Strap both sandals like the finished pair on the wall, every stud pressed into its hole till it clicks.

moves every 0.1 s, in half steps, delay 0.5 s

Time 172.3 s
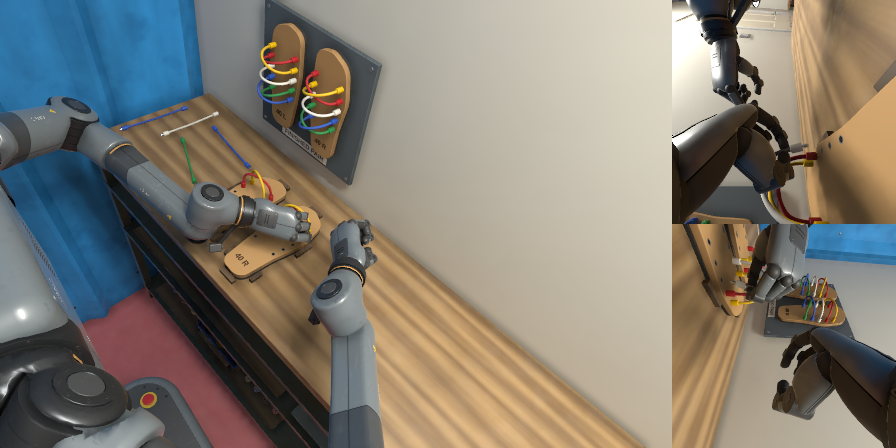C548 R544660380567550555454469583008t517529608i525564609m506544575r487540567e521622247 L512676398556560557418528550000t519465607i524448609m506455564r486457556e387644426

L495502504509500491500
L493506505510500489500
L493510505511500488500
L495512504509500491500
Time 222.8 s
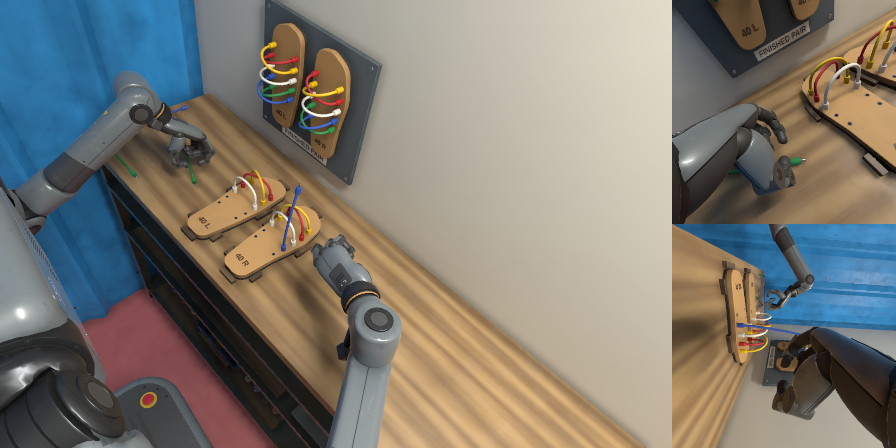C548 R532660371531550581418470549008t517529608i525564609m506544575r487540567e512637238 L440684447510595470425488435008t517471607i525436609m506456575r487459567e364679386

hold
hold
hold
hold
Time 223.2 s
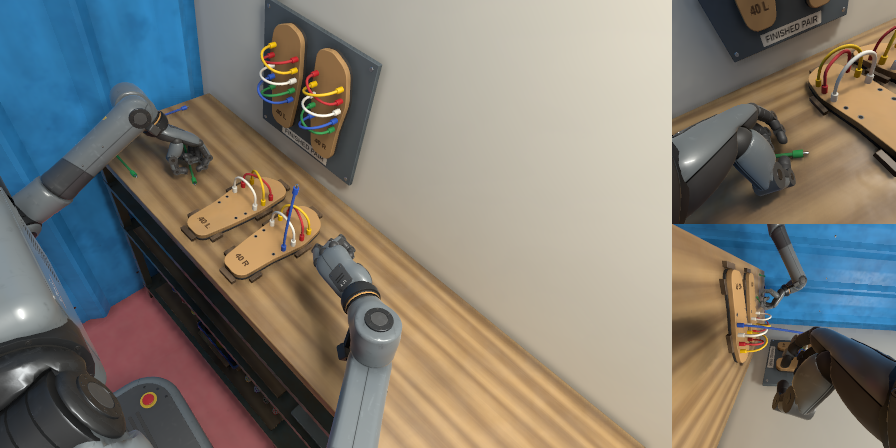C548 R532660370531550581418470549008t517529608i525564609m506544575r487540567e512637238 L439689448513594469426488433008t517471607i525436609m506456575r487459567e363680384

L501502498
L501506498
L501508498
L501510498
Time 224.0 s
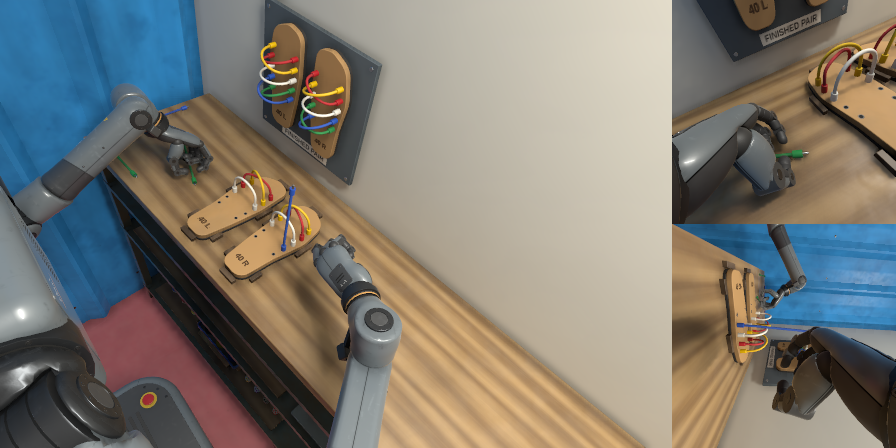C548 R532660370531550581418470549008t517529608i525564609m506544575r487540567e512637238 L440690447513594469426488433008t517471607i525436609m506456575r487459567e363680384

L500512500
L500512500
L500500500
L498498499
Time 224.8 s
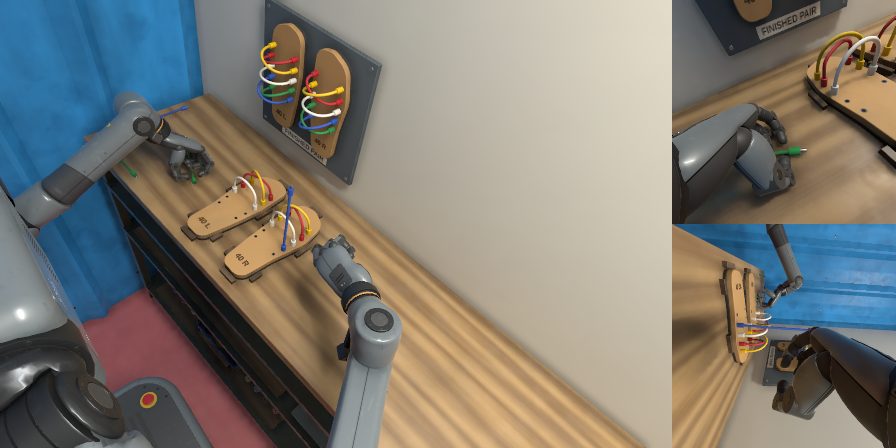C548 R532660370531550581418470549008t517529608i525564609m506544575r487540567e512637238 L440694447514594469426489433008t517471607i525437608m506456575r487459567e363680382

L496502503t500499500i500502500
L495504504t500497500i499505500
hold
L500504500499500502500t500497500i499504500
Lt500497500i499504500
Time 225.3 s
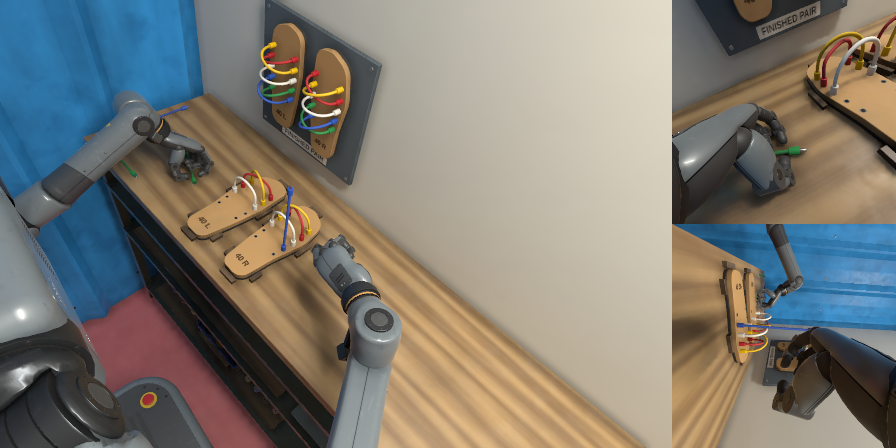C548 R532660370531550581418470549008t517529608i525564609m506544575r487540567e512637238 L440694447513594469426488433008t517471607i525437609m506456575r487459567e363680382

L498502499i499504501
Lt500497500i500504501
Lt500496500i500504500
Lt500496500i500505500
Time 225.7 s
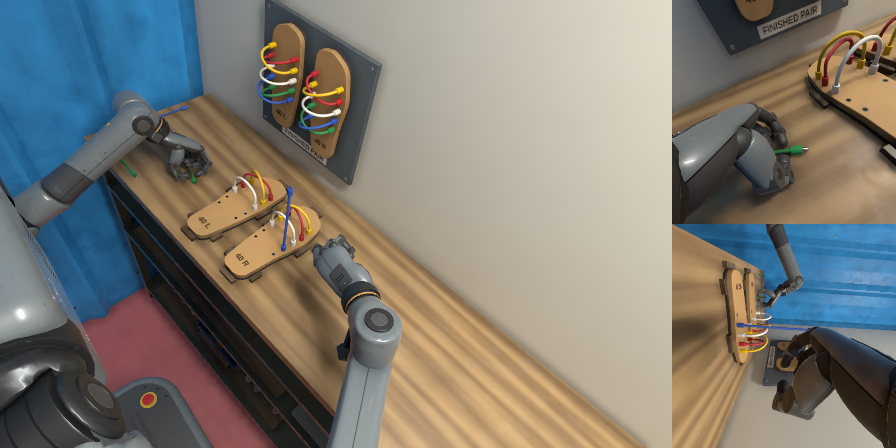C548 R532660370531550581418470549008t517529608i525564609m506544575r487540567e512637238 L439694448513594469426488433003t517468607i525442608m506456575r487459567e363680383

Lt500496500
Lt500495500i500503500
Lt501489494i499510493m500500499r500500499
L502500501t504479487i499519484m500500497r500500497
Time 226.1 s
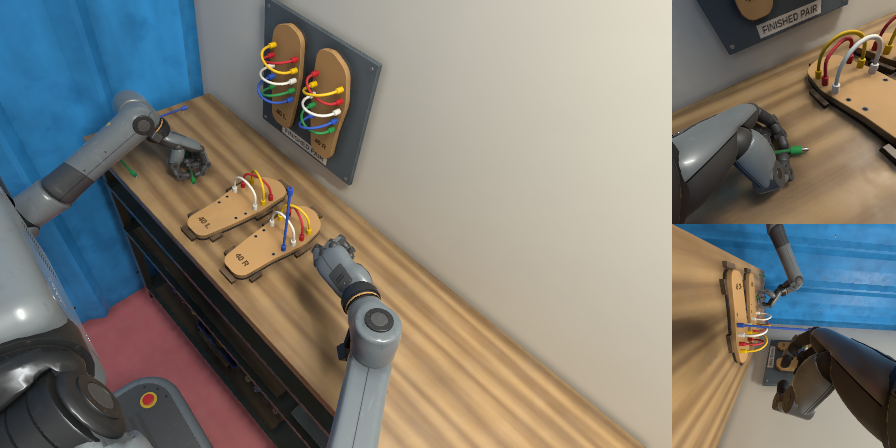C548 R532660370531550581418470549008t517529608i525564609m506544575r487540567e512637238 L439694448513594469426488433000t517465608i525446609m506456575r487459567e363680383

L502494501t505472479i498525476
L500486500t504474482i498524479m500500497r500500497
L500480500t503478486i498520484m500500497r500500497
L500474500t502482490i498517488m500500497r500500497
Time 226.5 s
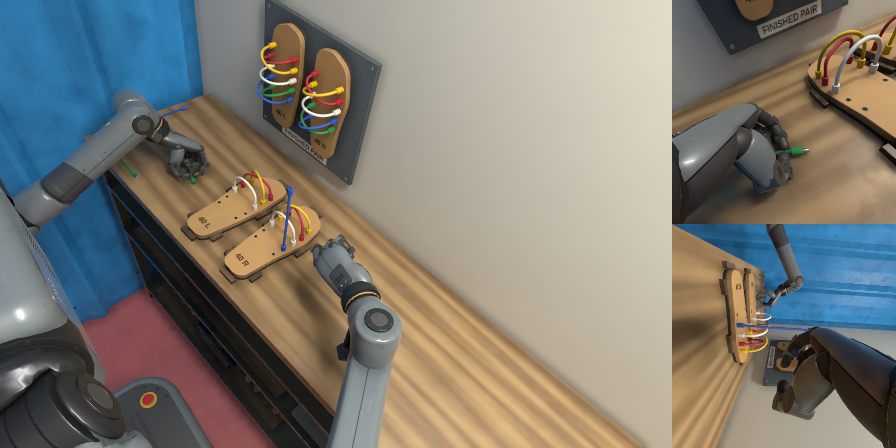C548 R532660370531550581418470549008t517529608i525564609m506544575r487540567e512637238 L439694448513594469426488433000t518464608i524448609m506456575r487459566e363680383

L500474500t502486492i499514491m500500497r500500497
L501484498t501487493i499513492m500500497r500500497
Lt501486493i499513491m500500497
Lm500500497r500499497
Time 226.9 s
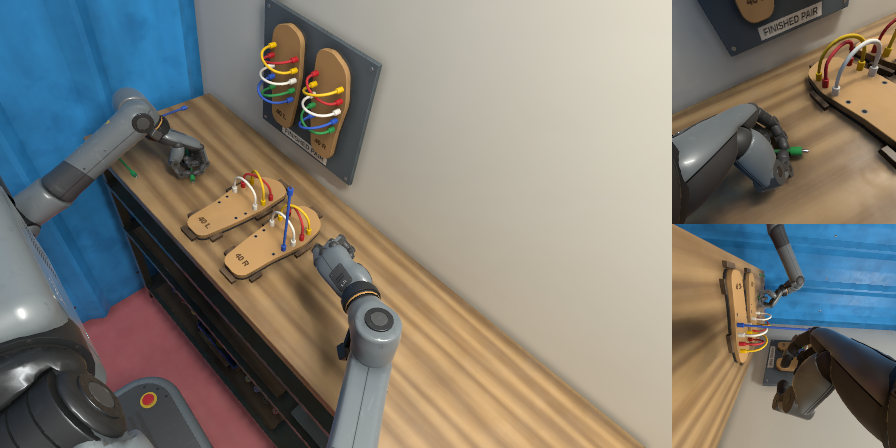C548 R532660370531550581418470549008t517529608i525564609m506544575r487540567e512637238 L439691448513594469427488433000t518462607i524449608m506456571r487459563e363680384

Lm500500497
hold
Lm500499498r500499499
hold
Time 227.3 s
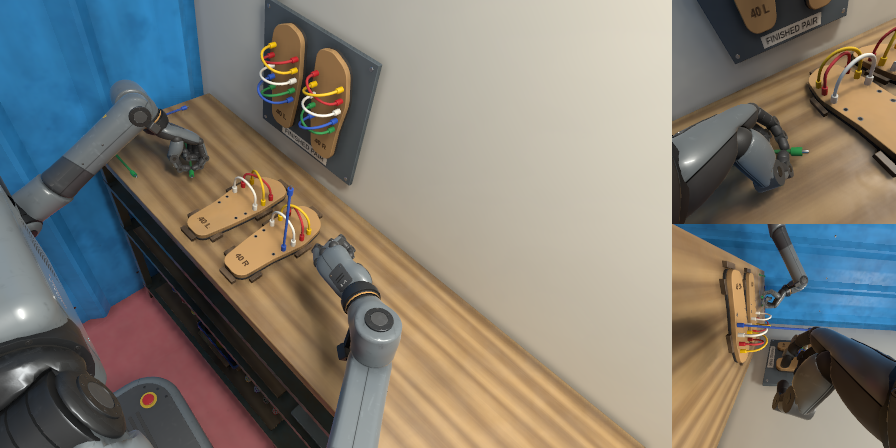C548 R532660370531550581418470549008t517529608i525564609m506544575r487540567e512637238 L439688448513594469426488433000t518463608i524449609m506456567r487459559e363679385

L501490503501502498500
L503476504505504496500r500499500
L510460503513510489500
L519444503521518482500
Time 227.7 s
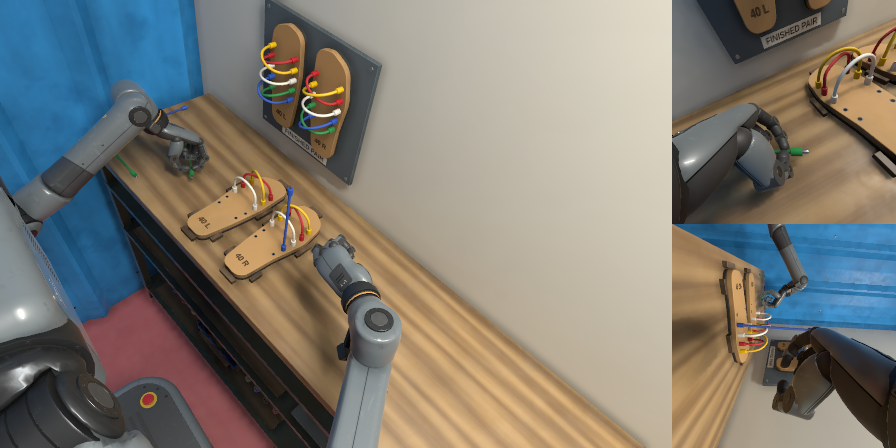C548 R532660370531550581418470549008t517529608i525564609m506544575r487540567e512637238 L439688448513594469426488433000t518463608i524449609m506456564r487458557e363679385

L530442495531528476500
L545448483541536474500
L555460468547538475500t502483491i499516489
L563470454551538480500t503481488i499518486
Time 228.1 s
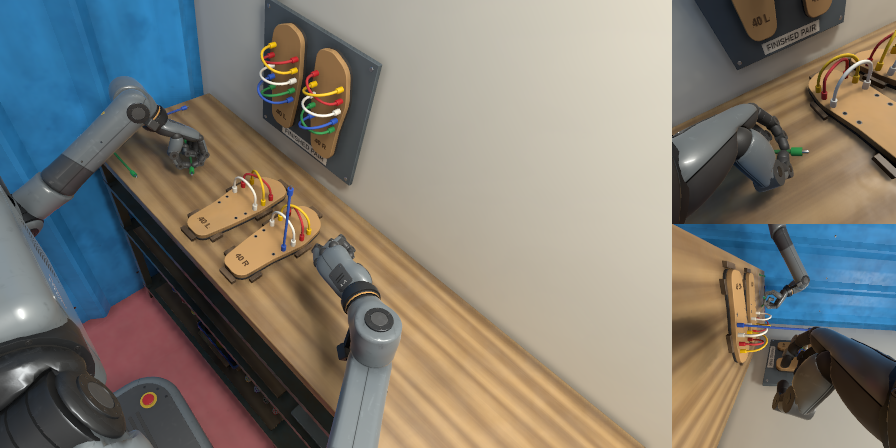C548 R532660371531550581418470549008t517529608i525564609m506544575r487540567e512637238 L440683448516595472423494436000t518463608i524449609m506455563r486457556e364679386

L566478444554538483500t503478486i498520484
L570484435556536484500t504476484i499522481e496510469
L574490428558532485500t504473482i498524479e498510465
L576494425558530488500t505472480i498525477e497508471
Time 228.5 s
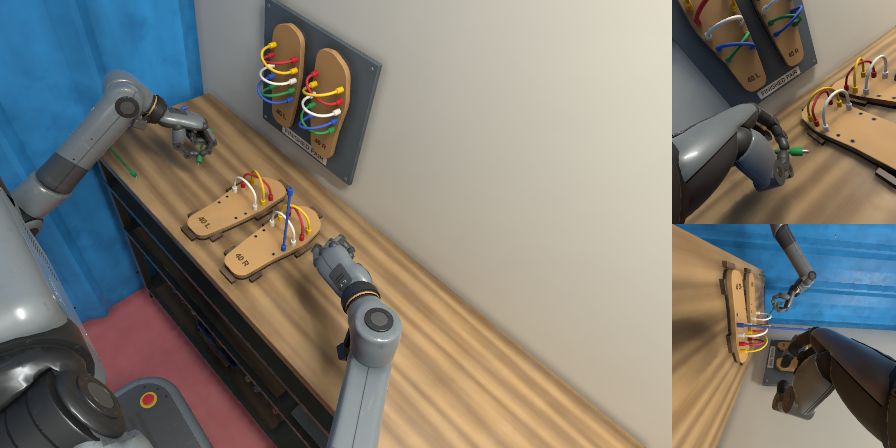C548 R532660371531550581418470549008t517529608i525564609m506544575r487540567e512637238 L450672446529596495412524460000t518463608i524449609m506455563r486457556e363679385

L576500420559528491500e501508478
L576502416561526492500e505508478
L575504418558524492500e512508477
L570504424554520492500e518508478
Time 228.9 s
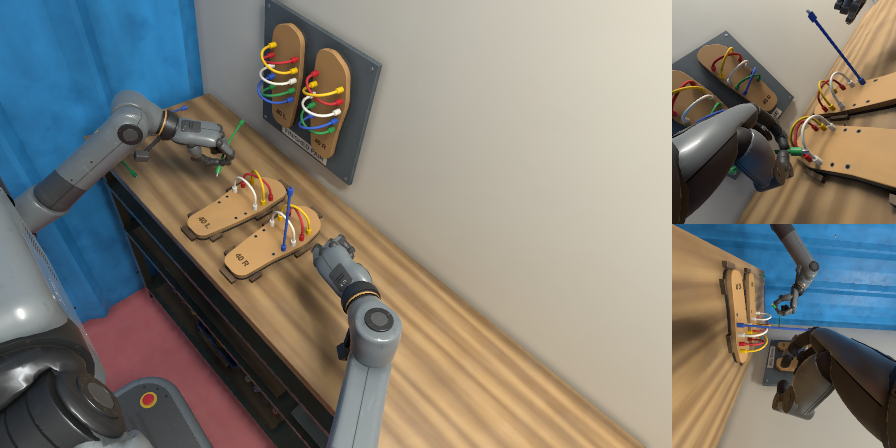C548 R532660371531550581418470549008t517529608i525564609m506544575r487540567e512636238 L466667433542587526410543500000t518462607i524449609m506455563r486457556e362681379

L556504437544514494500
L537504456530510495500
L519502476517506498500t503476484i498522481
L506500492t503480487i499519485m500499498r500499498
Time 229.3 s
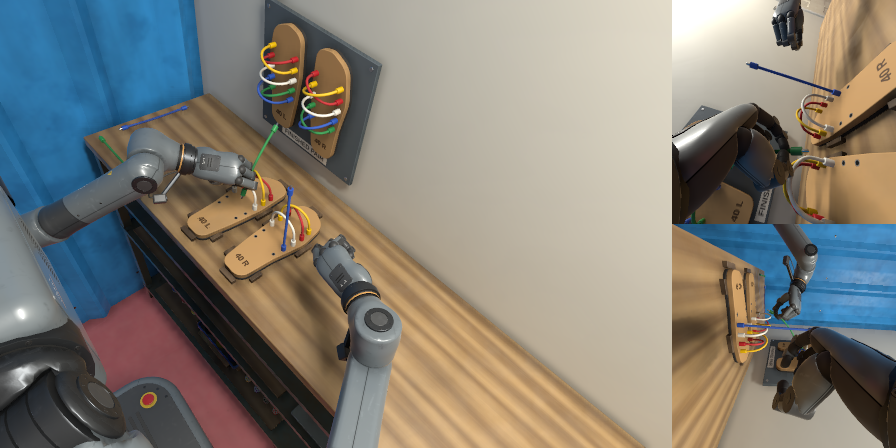C548 R532660370531550581418470549008t517529608i525564609m506544575r487540567e512636238 L484667416554566552416539537000t518462607i524449609m506455563r486457556e364683374

Lt502484491i499516489
Lt501486493i499513491m500500499r500500499
hold
Lm500501501r500500501
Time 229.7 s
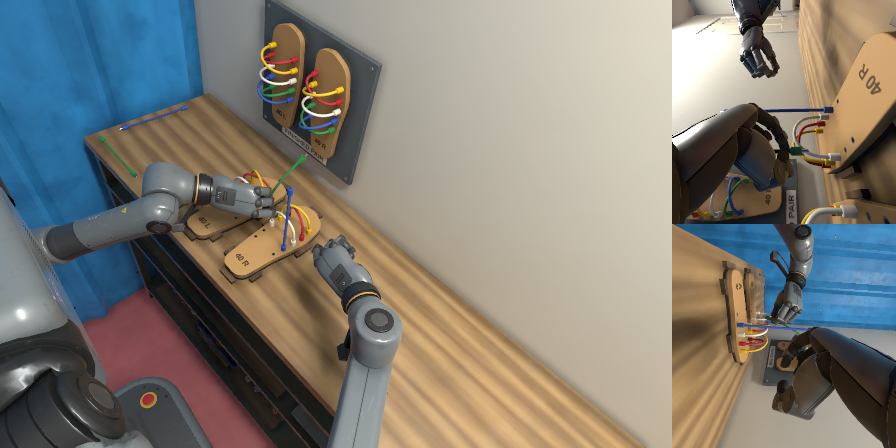C548 R532660370531550581418470549008t517529608i525564609m506544575r487540567e512636238 L493667406560550562421531553000t518462607i524449609m506455563r486457556e367684371

hold
Lm500500501
hold
L500508500
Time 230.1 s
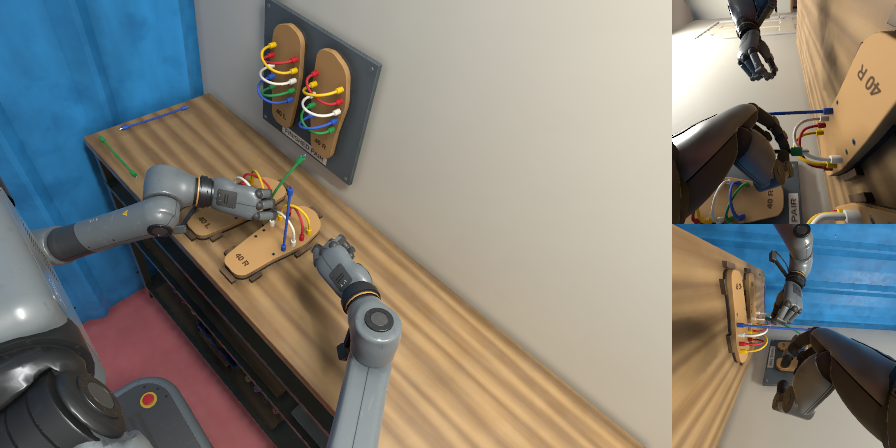C548 R532660370531550581418470549008t517529608i525564609m506544575r487540567e512637238 L493667406561549562421531553000t518463608i524449609m506454562r486457555e367684371

L501522503
L500538504
L499548506
L500544504
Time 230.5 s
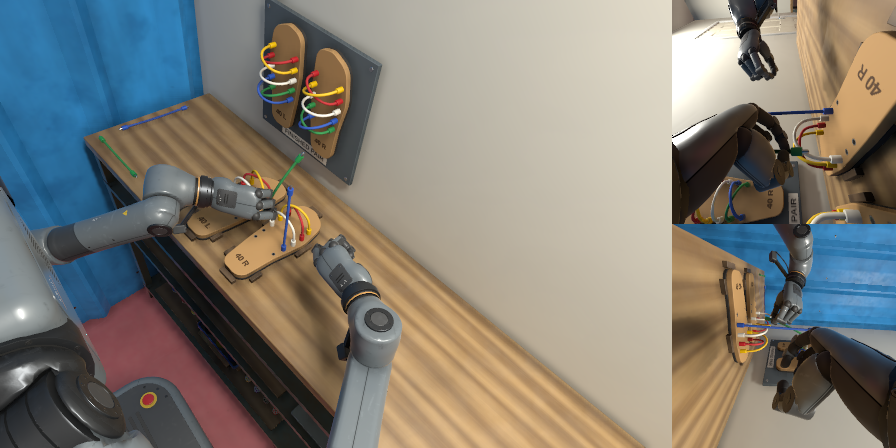C548 R532660370531550581418470549008t517529608i525564609m506544575r487540567e512637238 L493667406561549562421531553000t518463608i524449609m506455563r486456556e367684371

L499528502
L500516500
L500512500
L500510500
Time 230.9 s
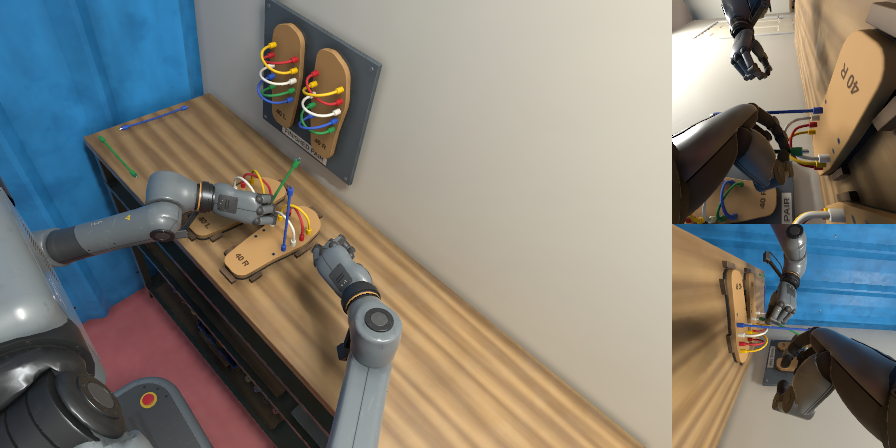C548 R532660370531550581418470549008t517529608i525564609m506544575r487540567e512637238 L493674407561550562421530553000t518463608i524449609m506455563r486456556e365684369

L500508500
L500506500
L498506499
L498508499497500501500t502484491i499515489
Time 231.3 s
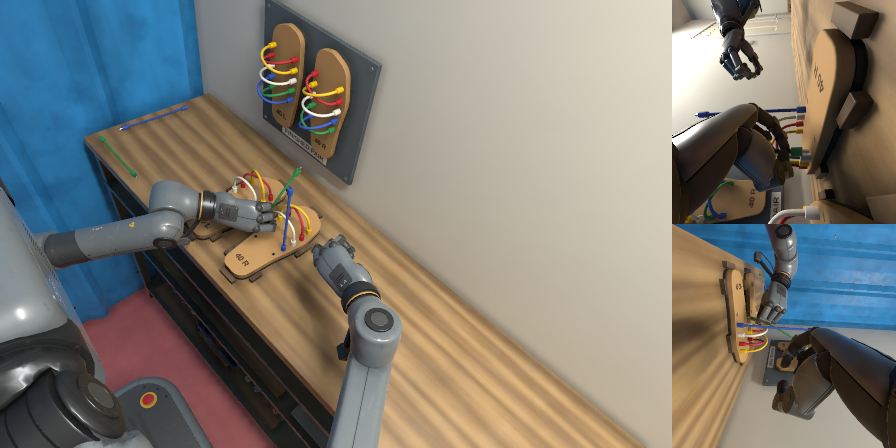C548 R532660370531550581418470549008t517529608i525564609m506544575r487540567e512637238 L493679407561549562421530553000t518463608i524449609m506455563r486456556e363684368

L496508498496500503500t502482489i498517487
L493510496495500504500t503479487i499519484
L493514496494500506500t503477485i498522482
L494516499t504475482i498523479
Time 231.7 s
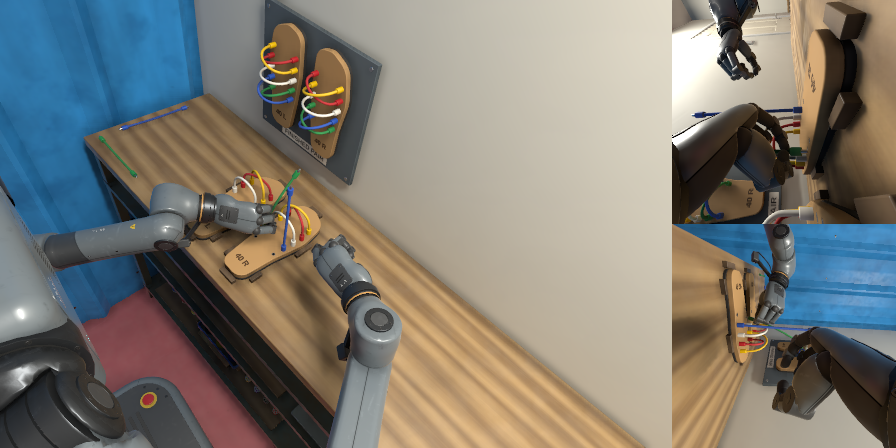C548 R532660370531550581418470549008t517529608i525564609m506544575r487540567e512636238 L493680407561549562421531553000t518463608i524449609m506455563r486456556e363684368

L495516502t504473480i498525477
L496516503498500504500t505473480
hold
hold
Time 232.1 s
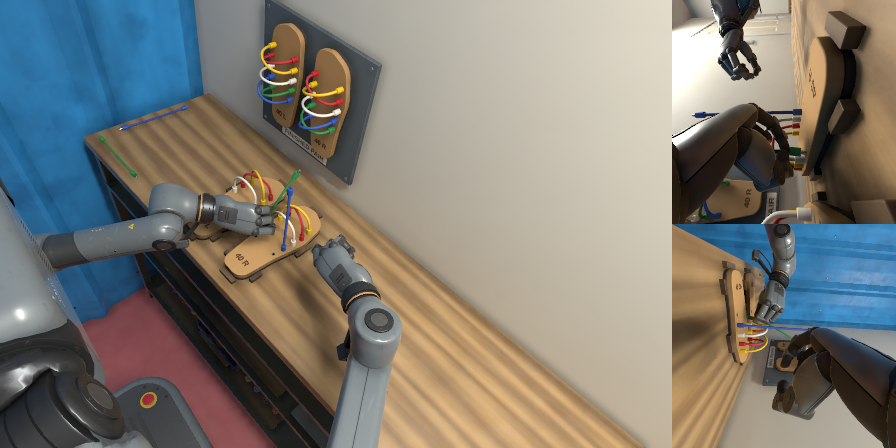C548 R532660370531550581418470549008t517529608i525564609m506544575r487540567e512637238 L492680405560552561421531552000t518462608i524449609m506455563r486456556e363684368

hold
hold
L495514504
L492516507
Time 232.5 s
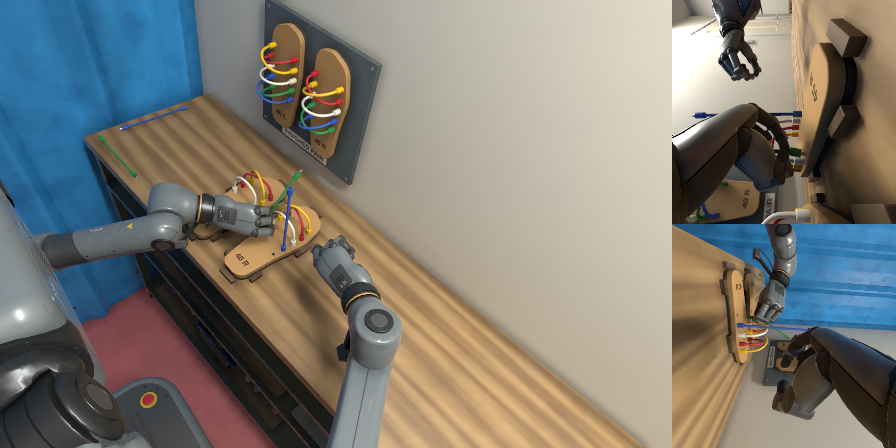C548 R532660370531550581418470549008t517529608i525564609m506544575r487540567e512637238 L492681405560553560420531552000t518462607i524449609m506455563r486456556e363684368

L492518507
L495520504
Le497502494
hold
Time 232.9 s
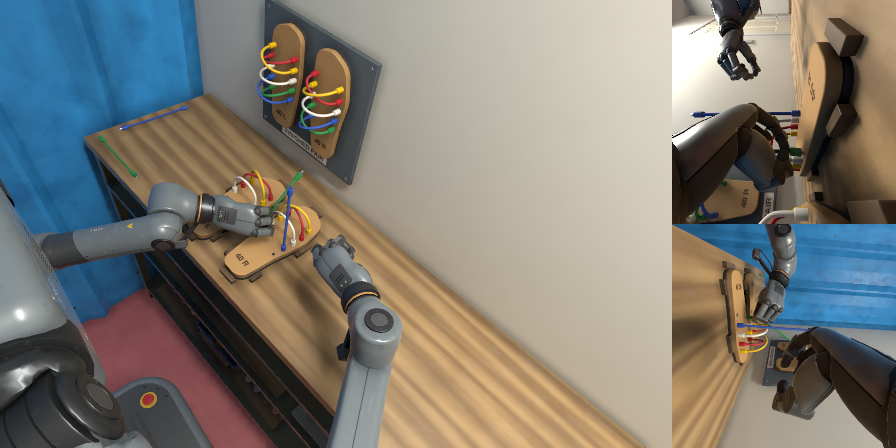C548 R532660370531550581418470549008t517529608i525564609m506544575r487540567e512637238 L492681405560553560420531552000t518462607i524449609m506455563r486456556e362684368

hold
hold
L499522502
L502524501
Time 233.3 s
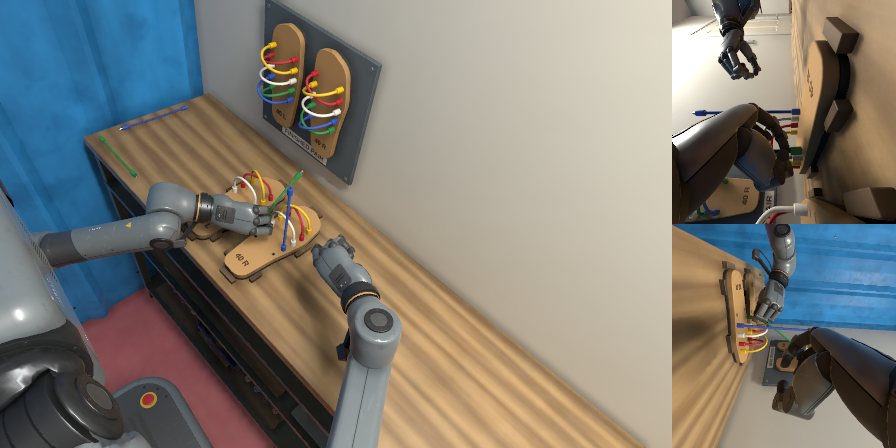C548 R532660370531550581418470549008t517529608i525564609m506544575r487540567e512637238 L491681406560553560420531552000t518462607i524449609m506455563r486456556e362684368

L502524501
L499520502
hold
hold
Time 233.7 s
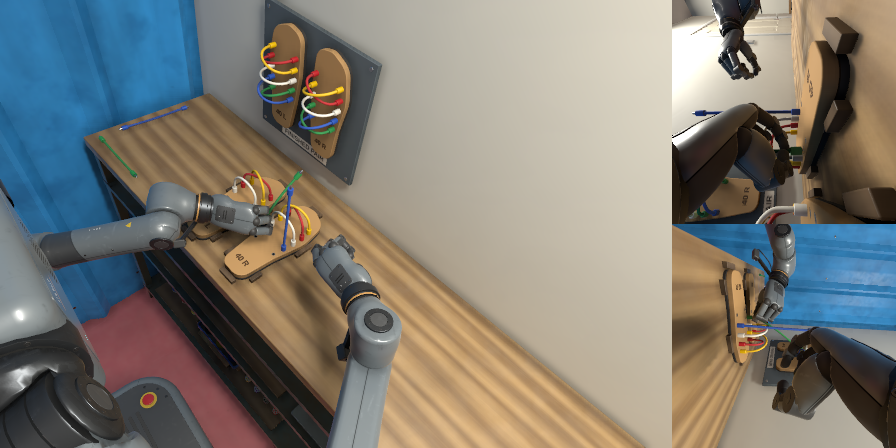C548 R532660370531550581418470549008t517529608i525564609m506544575r487540567e512637238 L491681406560553560420531552000t518462607i524449609m506455563r486456556e362684368

hold
hold
hold
hold
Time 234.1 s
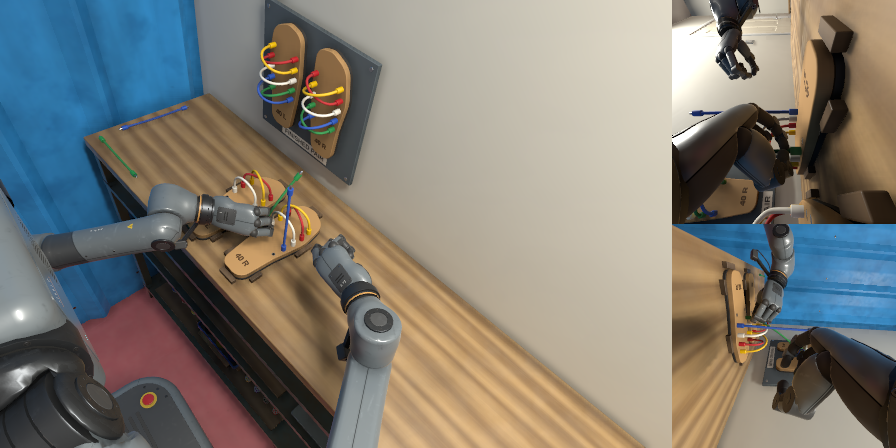C548 R532660370531550581418470549008t517529608i525564609m506544575r487540567e512637238 L492682406560553560420531552000t518462607i524449609m506455563r486456556e362684368

L499510502t504473481r500501501
L499502502t503481487i499517485m500501503r500502503
L498500504t500499498i500499496m500500506r500503506
Lt499512501i502485500m500501510r500501506
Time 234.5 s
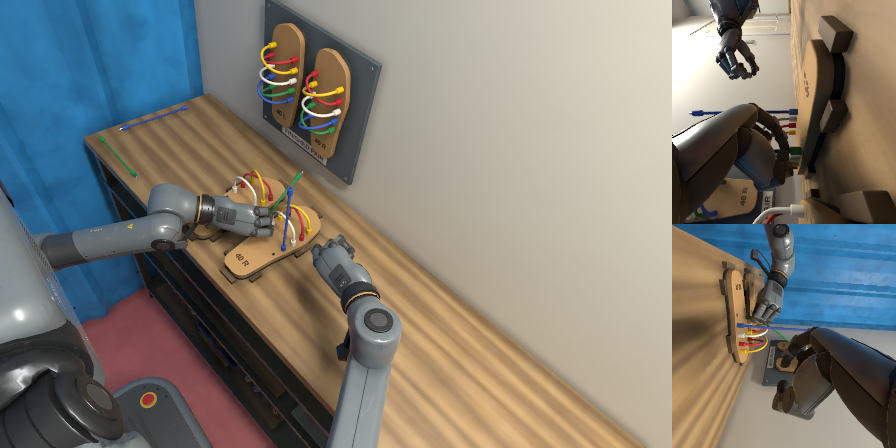C548 R532660370531550581418470549008t517529608i525564609m506544575r487540567e512637238 L492682406560553560420531552000t518462607i524449609m506455563r486456556e362684368

Lt499515502i502483500m500499507r500502507
L500498500t499517503i501484501m500500505r500501506
L497498496t500506500i501494501m500501503
L490496488i500500501m500501502r500499503
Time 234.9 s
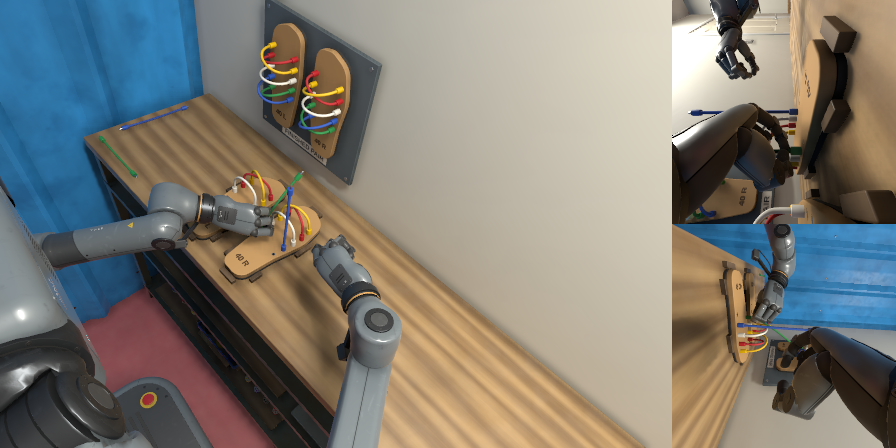C548 R532660370531550581419470549008t517529608i525564609m506544575r487540567e512637238 L492682406559554560420530552000t518462607i524448608m506455566r487459559e362684369

L478494477498500499500t500498499i500502500r500499501
L467488469494498499500r500500499
L466488471482494495500r500500499
L472492476467488489500e485498433
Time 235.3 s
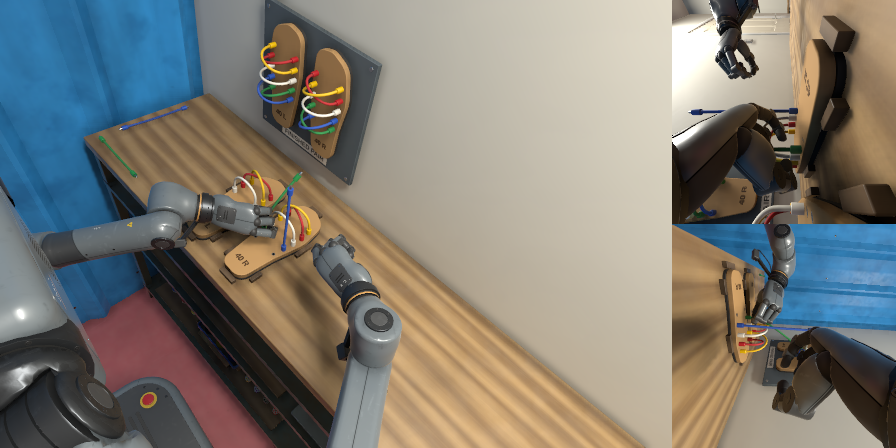C548 R532660370531550581418470549008t517529608i525564609m506544575r487540567e512637238 L491682406559554560420530552019t517478609i526430609m506456574r487460567e362684368

L483496489452482484500e499500429
L492500503442480481500e501498455
L494500508437480478500e496496482
L494500508435480477500e491496491
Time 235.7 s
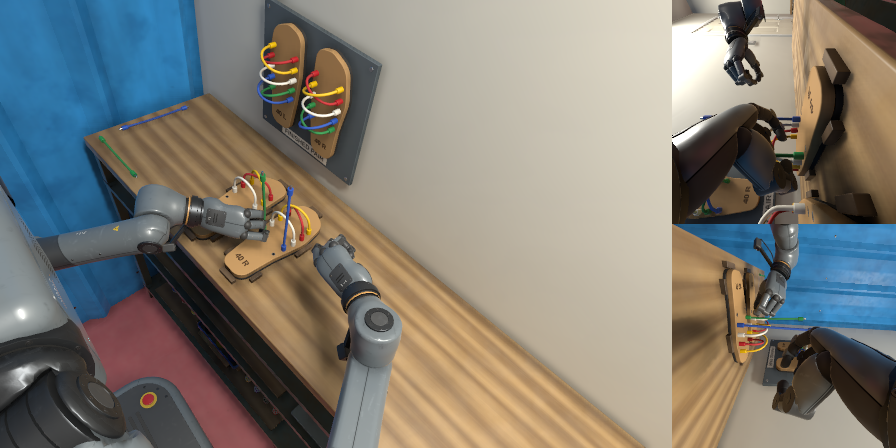C548 R532660370531550581418470549008t517529608i525564609m506544575r487540567e512637238 L485680400559557558420535548016t517476608i526432609m506456575r487460567e356683362

L495498509435480477500e491498495
L496496507435482477500e493498496
L496492507436484475500e494496494
L496490507436486475500e494496494
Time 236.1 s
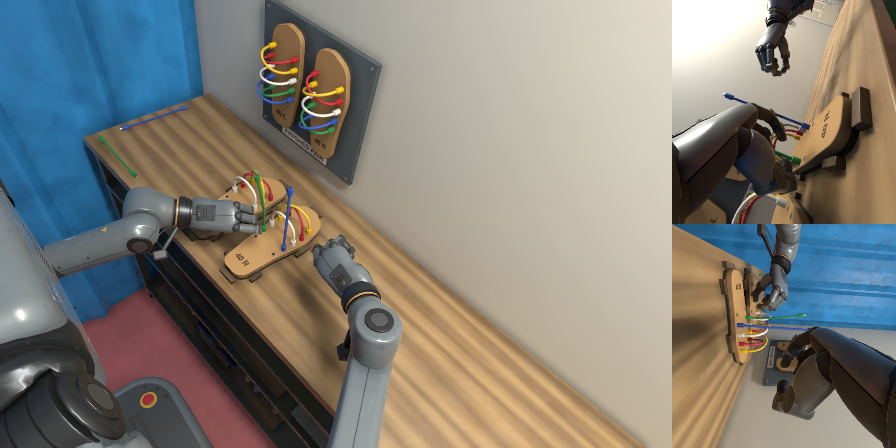C548 R532660370531550581418470549008t517529608i525564609m506544575r487540567e512636238 L482680399561569539422560516015t517476608i526432609m506456575r487460567e356682351

L498488508434486474500e496498495
L498486508434486474500e498500495
L500482509435488473500e501500494
L500478509435490473500e504500493
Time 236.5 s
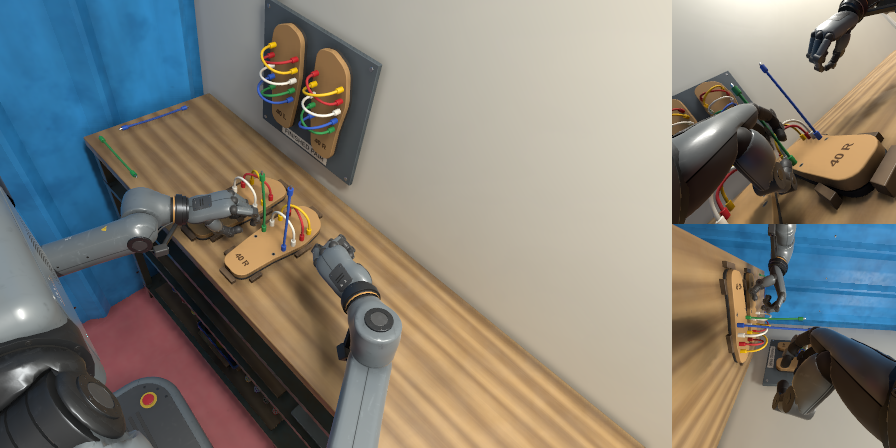C548 R532660370531550581418470549008t517529608i525564609m506544575r487540567e512637238 L482679400570570513435571473015t517476608i526432609m506456575r487460567e354682350

L500474509433490473500e504500493
L500470509433492473500e506502492
L502466510434492474500e510502494
L504462509433492473500e513504493
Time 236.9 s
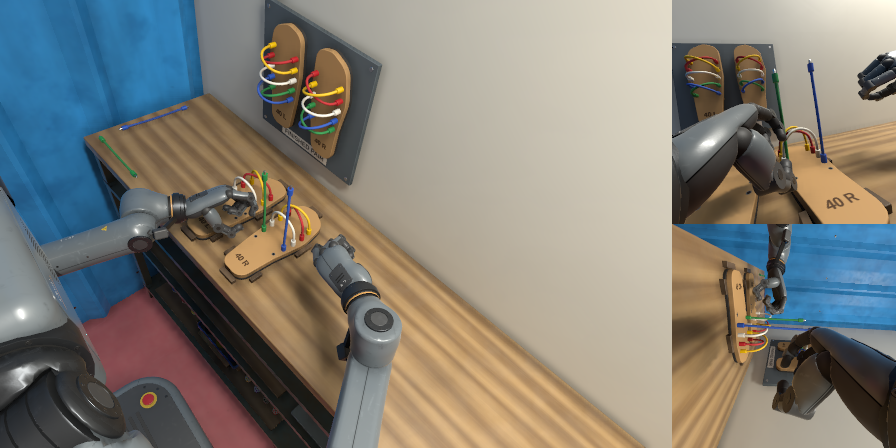C548 R532660370531550581418470549008t517529608i525564609m506544575r487540567e512637238 L482675400583554488452559435015t517476608i526432609m506456575r487460567e353681350

L506458510433494473500e517504493
L505454512433496473500e520506492
L508450511436496475500e523506494
L511452508442496476500e528508499
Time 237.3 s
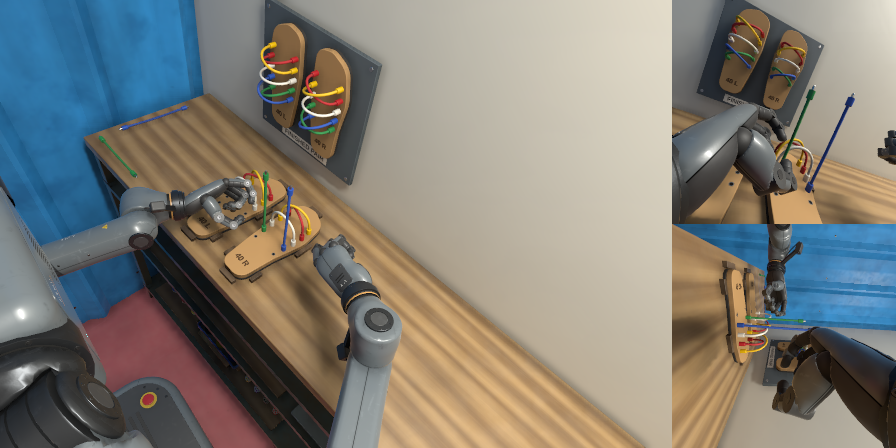C548 R532660370531550581418470549008t517529608i525564609m506544575r487540567e512637238 L482668402593526473466526410015t517476608i526432609m506456575r487460567e355682348

L520462504455496483500e532510499
L528476499472498490500e537510499
L527488496487500495500e529506502
L521496495496500498500e518504505
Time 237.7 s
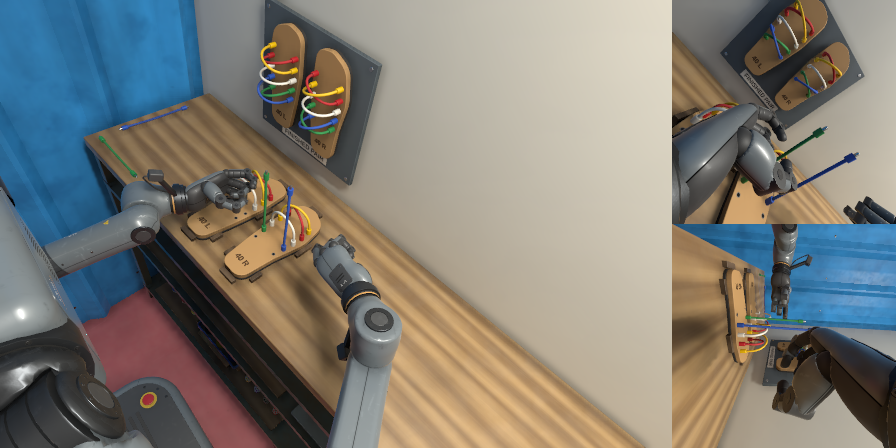C548 R532660370531550581418470549008t517529608i525564609m506544575r487540567e512636238 L484656404595492471470485406015t517476608i526432609m506456575r487460567e359683347

Le508502502
hold
L500500500
hold
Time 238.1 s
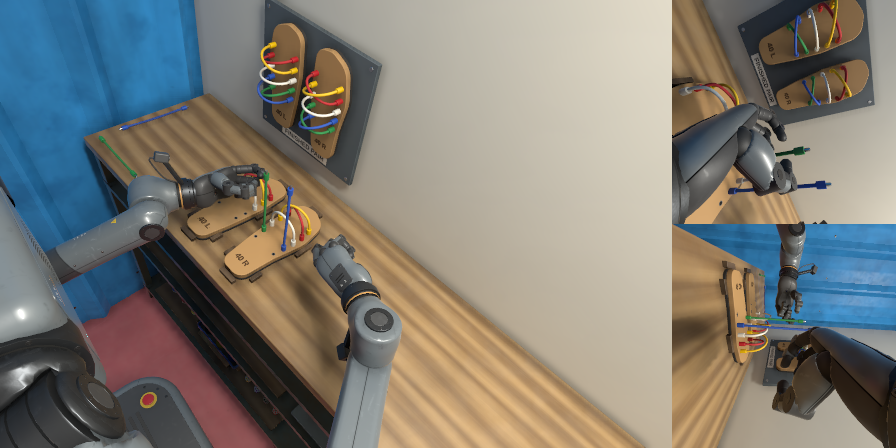C548 R532660370531550581418470549008t517529608i525564609m506544575r487540567e512637238 L489650404594477476469466411015t517476608i526432609m506456575r487460567e366685347

Lt500498500i500502500
L504502500496500498500t500495500i499505500e503500504
L510504498493500496500e504500505
L510504498i499505500e503500506
L507502499i499505500e503502508
Lt500499500i499505500e502502505
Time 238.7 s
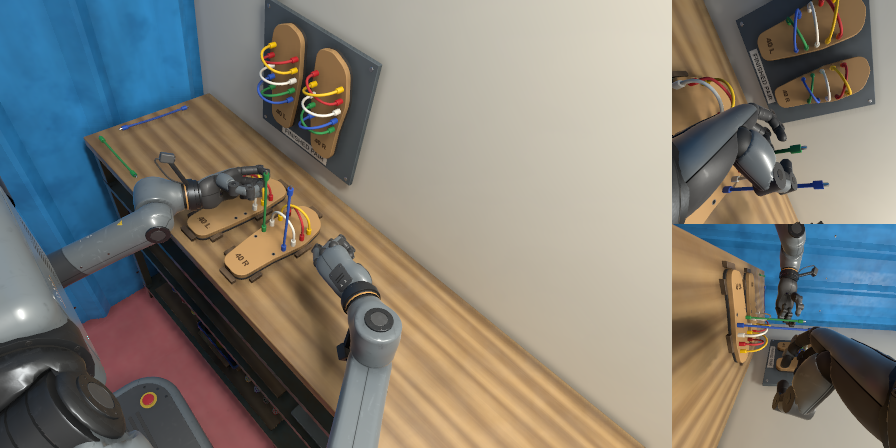C548 R532660370531550581418470549008t517529608i525564609m506544575r487540567e512637238 L490650404594477476469466411015t517476608i526432609m506456575r487460567e367685348

Lt500498500i499505500
Lt500497500i499505500
Lt500497500i500505500
Lt500496500i499505500
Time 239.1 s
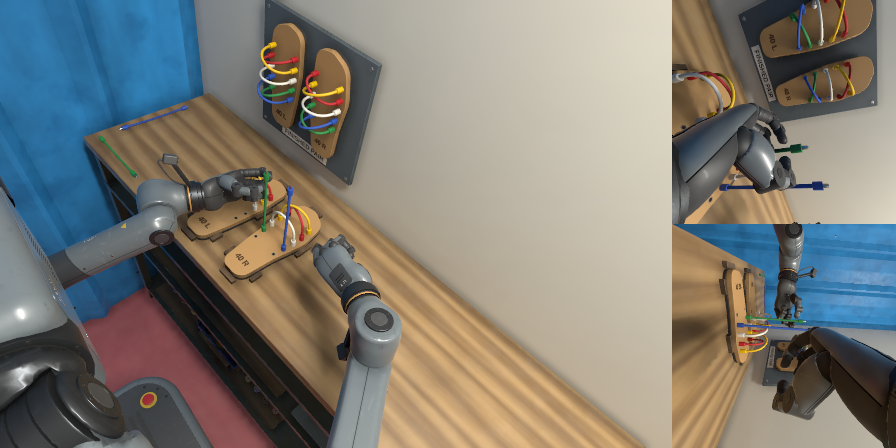C548 R532660370531550581418470549008t517529608i525564609m506544575r487540567e512637238 L492651404594475477469463412008t517471608i525438609m506456575r487460567e368685349

Lt500496500i500505500
Lt500495499i500505499
Lt500495499i500505498
Lt500498499i500502499
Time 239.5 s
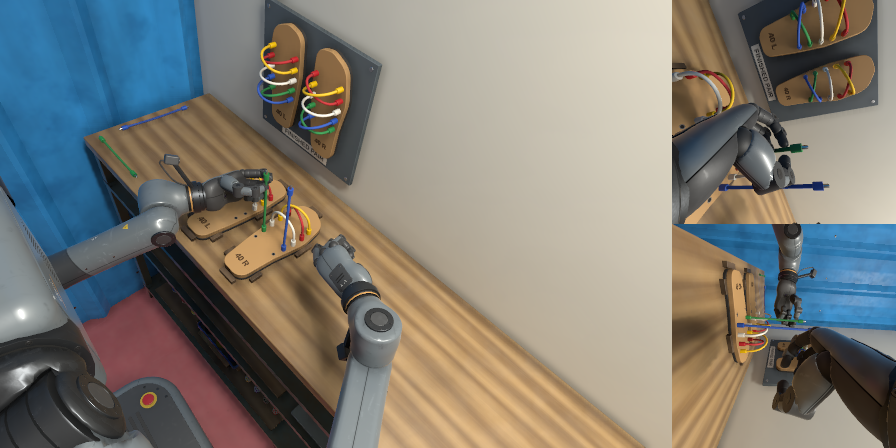C548 R532660370531550581418470549008t517529608i525564609m506544575r487540567e512637238 L492650404594475477469463412002t517469608i525444609m506456575r487460567e368685349

Lt501488493i499511492m500500498r500500498
Lt504477486i499520484m500500497r500500497
Lt505471480i498525477m500500497
Lm500500497r500500497
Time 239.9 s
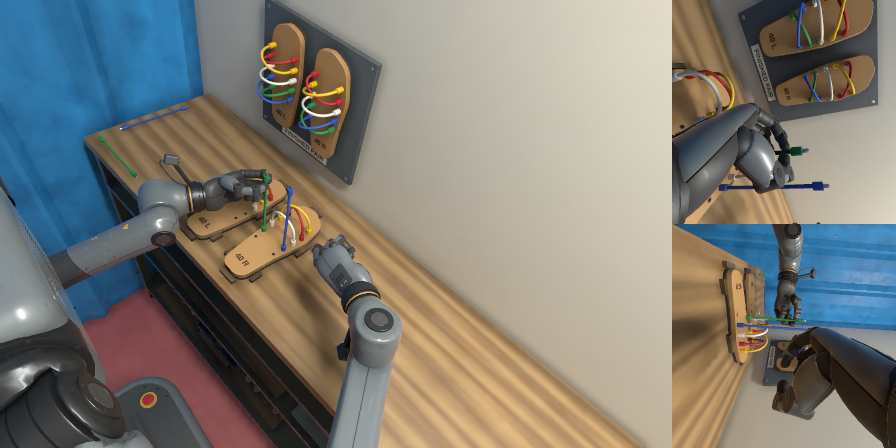C548 R532660370531550581418470549008t517529608i525564609m506544575r487540567e512637238 L492650404594475477469463412000t517466609i524448610m506456575r487460567e368685349

Lm500500497r500500497
Li498524479m500500497r500500497
Lm500500497r500500497
Lm500500497r500500497
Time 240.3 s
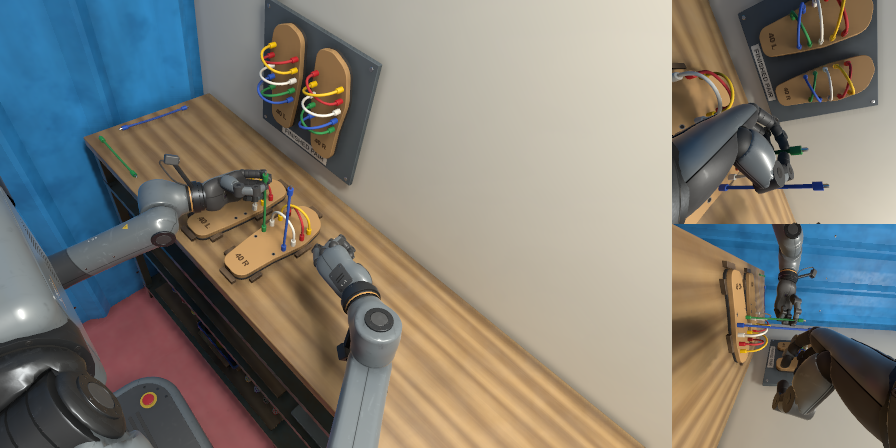C548 R532660370531550581418470549008t517529608i525564609m506544575r487540567e512637238 L492650404594475477469463412000t518465608i524449608m506456572r487460565e368685349

Li498524478m500500497
Lm500500497r500499498
Lm500500497r500499498
L501500498502500501500m500499498
